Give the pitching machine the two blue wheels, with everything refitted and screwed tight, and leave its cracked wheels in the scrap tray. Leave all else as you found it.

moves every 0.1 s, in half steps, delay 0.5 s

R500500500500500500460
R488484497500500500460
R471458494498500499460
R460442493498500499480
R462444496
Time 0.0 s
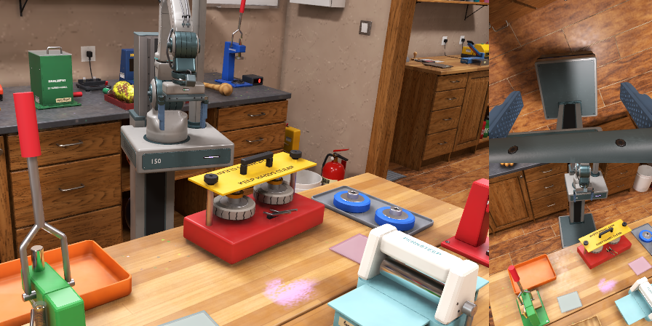C519 R465603611500600501408500461110e445502685

R474462495
R488484497
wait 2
R500500500
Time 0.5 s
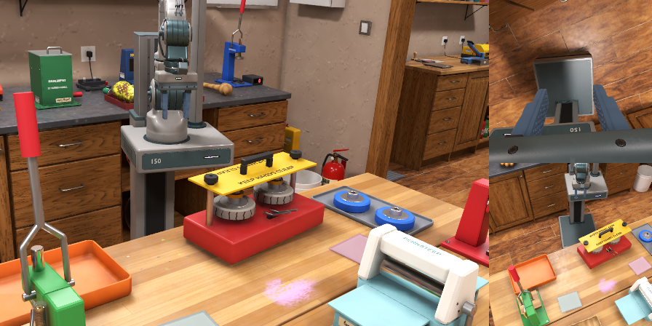C519 R458593610501600500408500461050e443501690

hold
B501500497
B503500488
B505500475
B508500463
R498500499 B511500452
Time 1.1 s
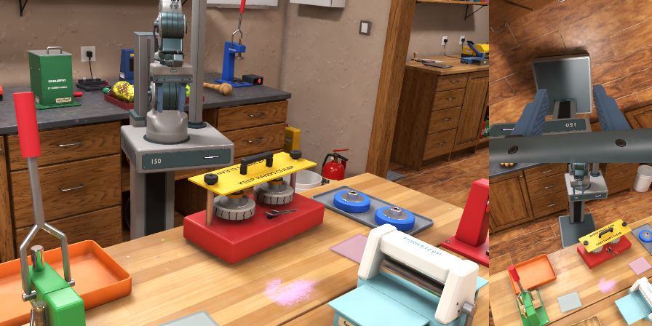C519 R457591609500600500408500461050e443501690

B513499443
B515499435
R498500499 B517499430
B518499426
B518499422
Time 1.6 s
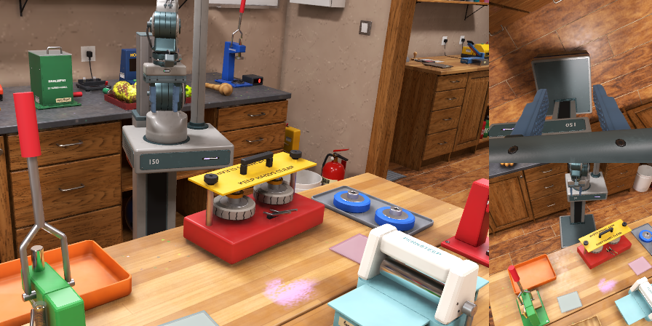C519 R449591605500600500405500468050e442501687

B518499421
B518499422
B517499426
B516499431
B515499437
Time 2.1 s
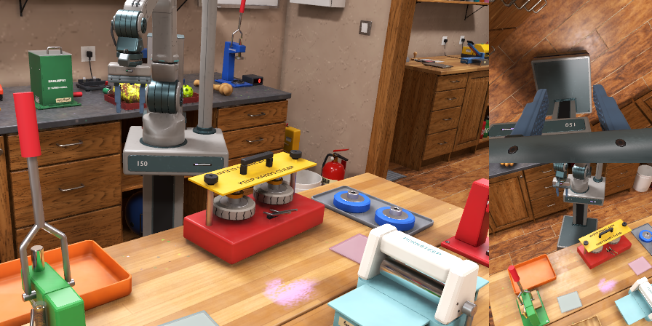C519 R425591597500600500400500493050e439501677

B513499445
B510499456
B508499468
B505500479
B502500490
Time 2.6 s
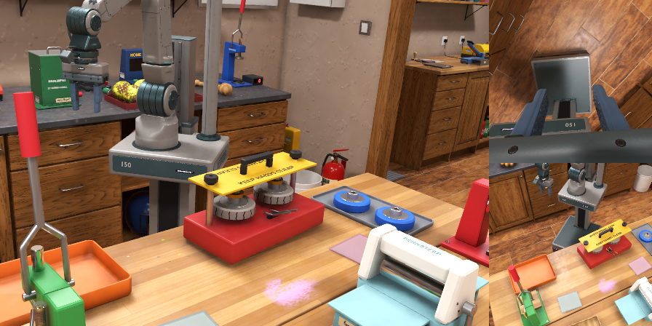C519 R397591596500600500402500521050e433501669

R502500501
hold
hold
hold
hold
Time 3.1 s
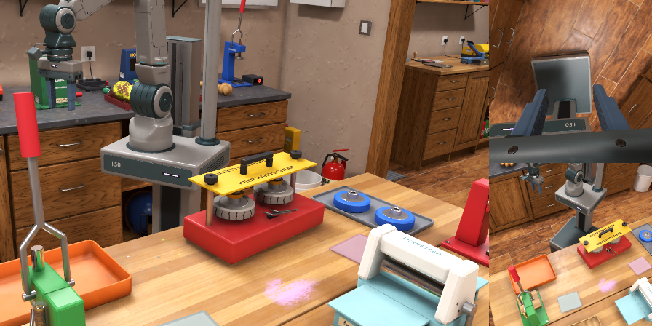C519 R384591598500600500406500534050e429501666

B501500501
B503500507
B506500516
B510500527
B514500536
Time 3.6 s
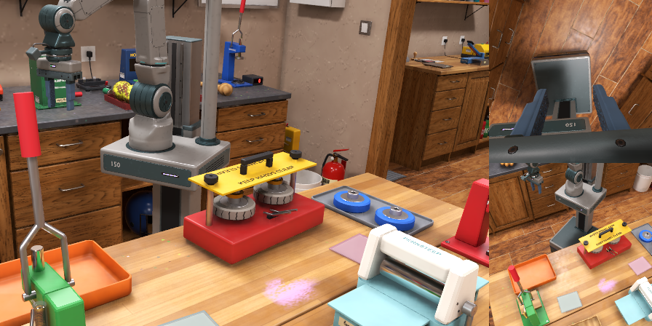C519 R384591598500600500406500534050e429501666

R501500498 B517501545
B520501553
R502500499 B523501559
B526502565
B528502572
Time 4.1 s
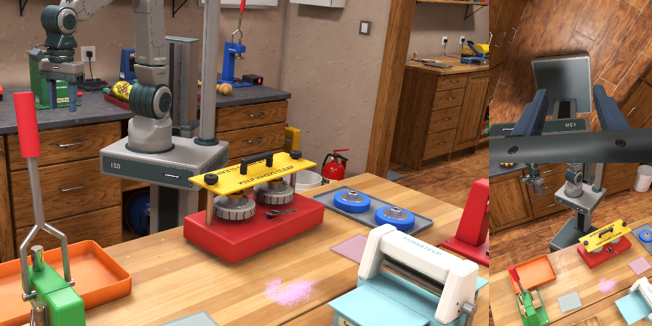C519 R389591590500600500404500527050e429501662

B529502575
B530502577
B531503581
B532503583
R502500501 B532503581
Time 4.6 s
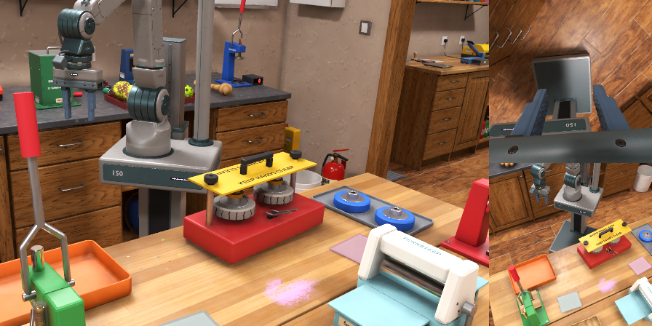C519 R409591569500600500400500504050e432501648

B531503578
B530502576
B529502571
B527502568
B525502564
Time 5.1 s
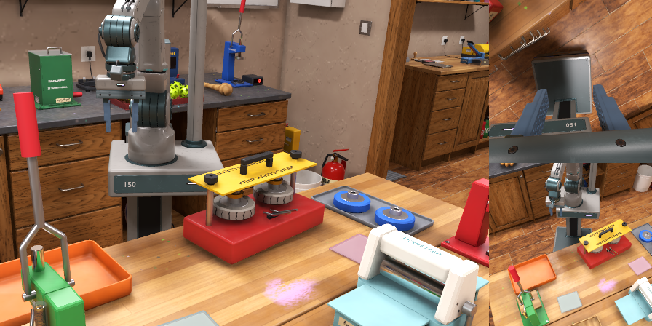C519 R442591549500600500403500474050e440501631

B522502556
B519501547
R498500499 B516501539
B513501532
B509501524
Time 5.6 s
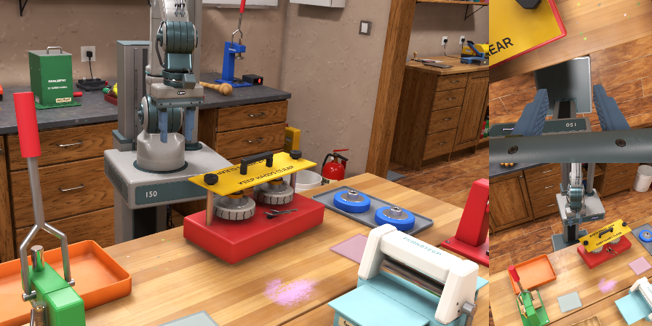C519 R475591540500600500414500449050e450501619

B505501514
R496498499
hold
R500500500
hold
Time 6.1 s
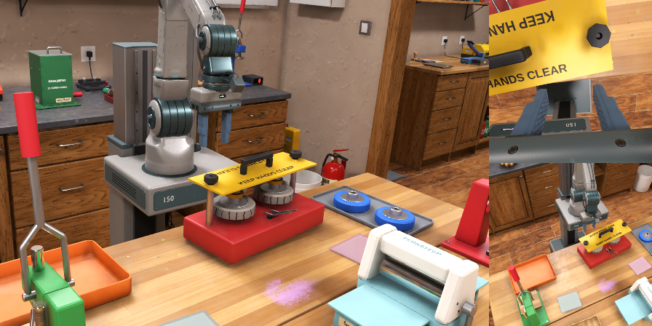C519 R493591539500600500422500437050e458501613

hold
hold
R499500498500506500497 B500500500
R499500496500514500497
R498502493500522500500
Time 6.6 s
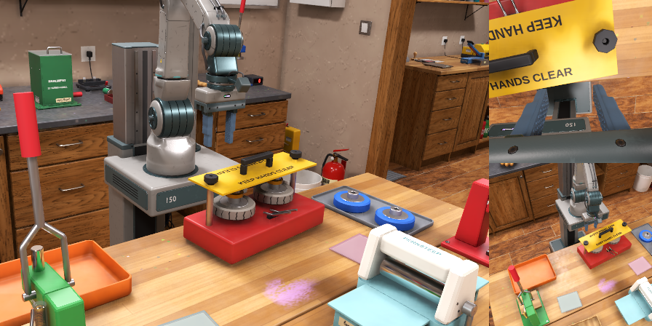C519 R493591539500600500422500437050e458501613

R498502491500530500500
R497502489500534500500
R497502489500536500500
R497502489500536500500
R497502489500536500500
R497504489500536500500
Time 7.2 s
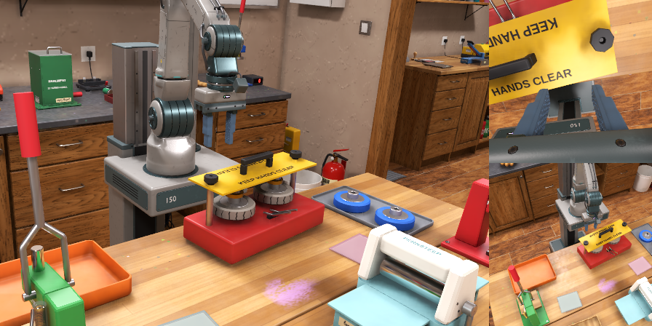C519 R493591538500600500415500447047e458501612

R497504489500538500500
R497502489500538500500
R499502489498536499500
R499502489498536499500
R497502489500536500500
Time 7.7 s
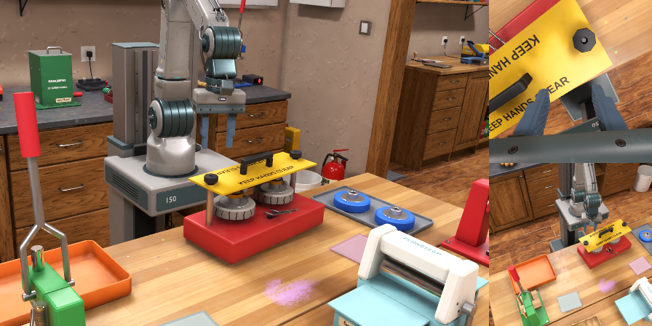C519 R492592535500600500402500478047e460501610

R497504489501536498500
R497504489501536498500
R497502489500536500500
R499502489500536500500
R499504489500536500500
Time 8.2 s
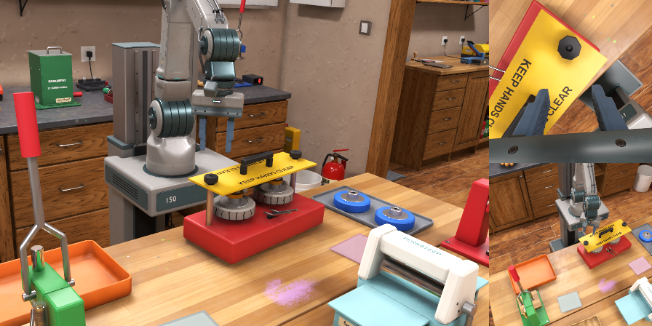C519 R492592532500600499401500514047e461502607

R497504489500536500500
R497502489500536500500
R497502489500536500500
R497502489500536500500
R497502489500536500500
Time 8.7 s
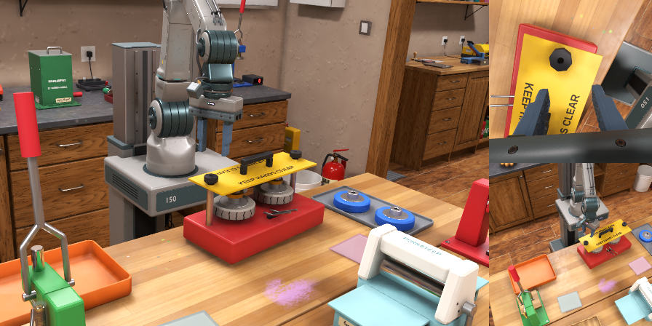C519 R491593529500600500411500546047e462502605

R499502489498536499500
R499504489498536499500
R497504489500536500500
R497502489500536500500
R497502489500536500500
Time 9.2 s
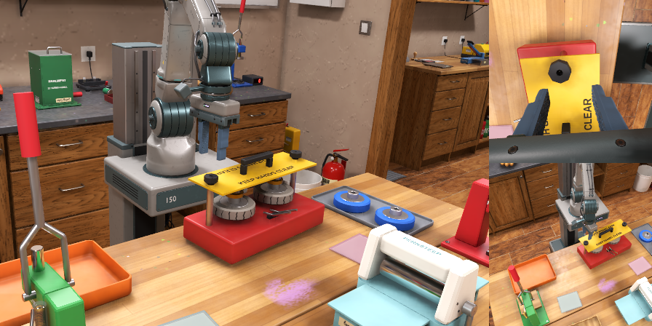C519 R490594526500600500432500574047e463503602

R496502491501534498500
R498502491501530498500
R498502493500522500500
R499502496500516500500
R499500496500512500500
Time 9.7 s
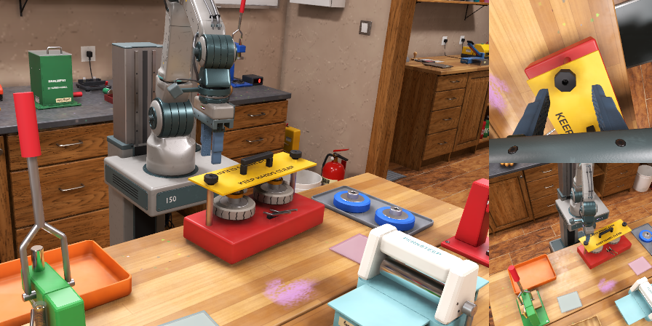C519 R490595523500600500461500592047e464503600

hold
hold
hold
R501510502498494499500
R503520503498486499500
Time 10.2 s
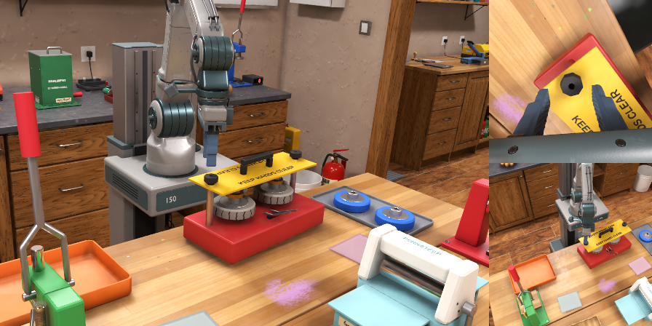C519 R489595521500600500483500599047e465504598

R505528504500478500500
R507532504500474500500
R505532504500476500500
R501528502500480500500
R500526500500488500500
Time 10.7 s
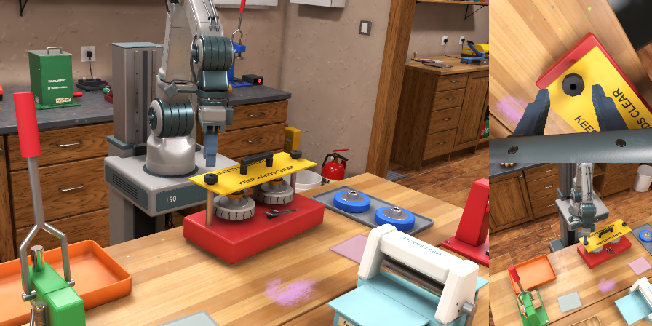C519 R489597521500600499482501598047e465504598

R500524500
R500514500500498500500
hold
R500500500
R500500500500500500460
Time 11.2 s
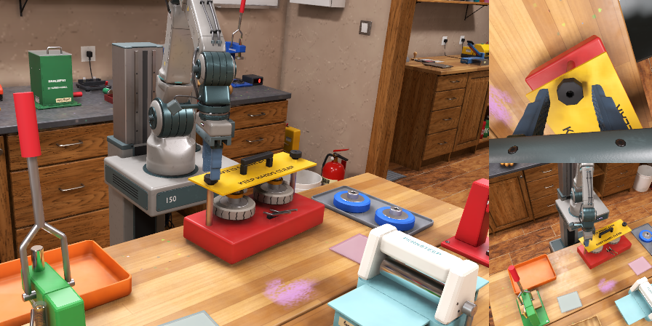C519 R490605522500600500462500593047e467504595

R500500500500500500460
R500500500500500500460
hold
hold
hold
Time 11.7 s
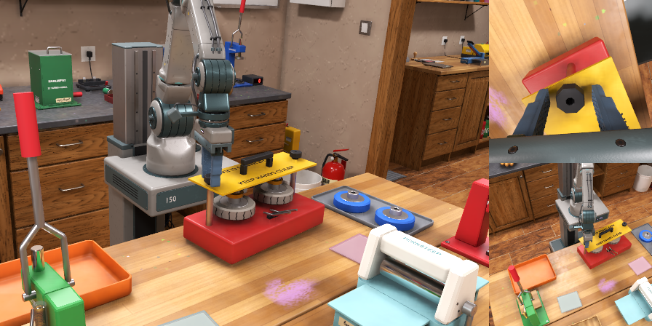C519 R491607521500600500461501592047e467505594

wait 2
R500500500499456502500
R500500500499410502500
R500500500499392502500
R500500500499392502500
R500500500499392502500
R500500500499392502500
R498500499499392502500
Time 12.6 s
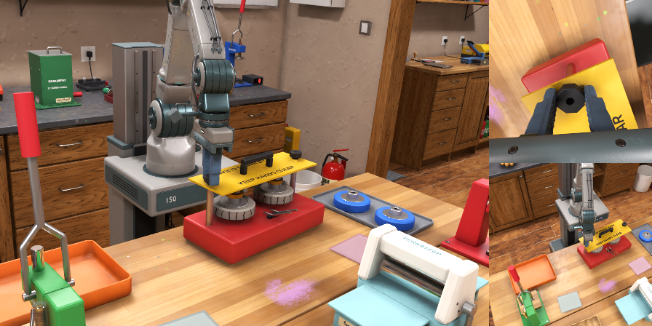C519 R491607521500600499441501581031e467505594

R498500501499390504500
R498500501499390504500
R498500501499392504500
R498500499499392504500
R498500499499392504500
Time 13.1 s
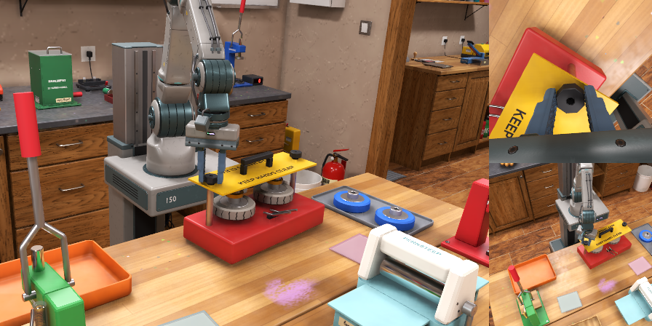C519 R491607521501600500400501492031e465505593

R498500499499392502500
R498500499498392501500
R498500499498392501500
R498500499498392501500
R498500499498392501500
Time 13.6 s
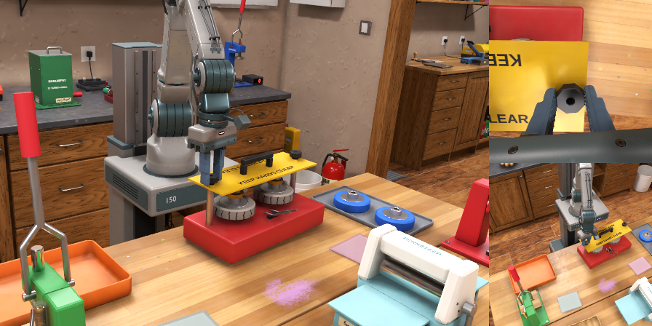C519 R491607521501600500455500411031e464505593

R498500499498390501500
R498500499498390501500
R498500499498396501500
R498500499498418501500
R499500498498444501500
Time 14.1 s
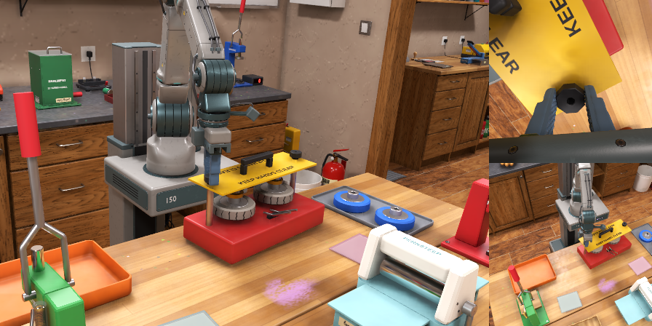C519 R491607522500600501552500415031e462505592

R499500498500472500500
R499500498500492500500
hold
hold
R499500498500500500510
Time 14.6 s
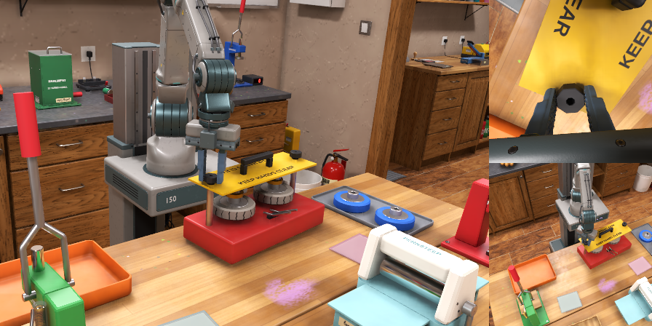C519 R491607522500600500599500487031e461505592

hold
hold
hold
R501500502500526500500
R499500502500568500500
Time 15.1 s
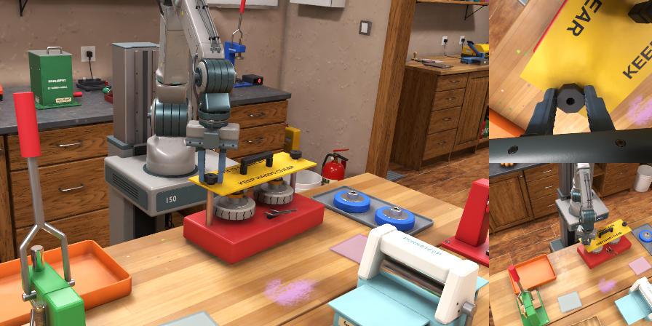C519 R491607522500600500600500495036e461505592

R500500500500598500500
R500500500500608500500
R500500500501608498500
R500500500501608498500
R500500500500608500500
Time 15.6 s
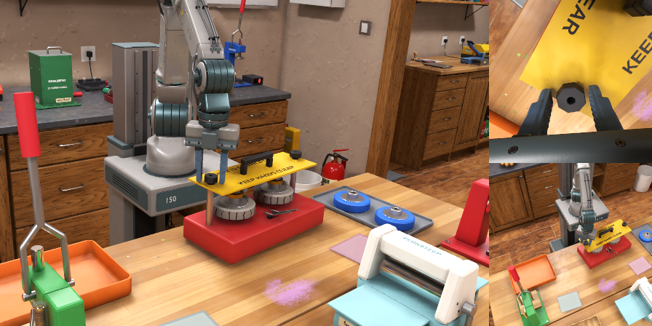C519 R490607521500600500596500472041e461505592

R500500500500610500500
R500500500500610500500
R500500500501608498500
R500500500501608498500
R500500500500608500500
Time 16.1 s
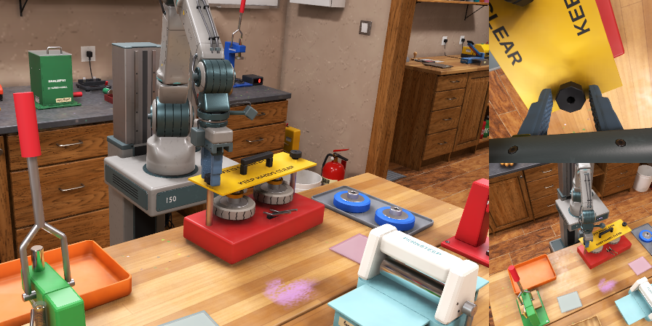C519 R490607521500600500527500404041e463505593

R500500500500608500500
R500500500501608498500
R500500500501608498500
R500500500500608500500
R500500500500610500500
